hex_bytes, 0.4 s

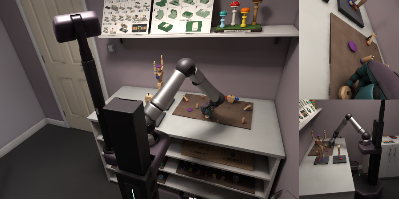R 325 835 1144, 18 98 11, -50 0 87, 20, tips 15 22 124, 15 70 125, 7 44 74, -10 41 67, -21 39 60. Base. Camera 859, -5 50 87, 99 10 0

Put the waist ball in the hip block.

80B801804800800800FD580181F8018017C9801800800800800800800800800800800800800
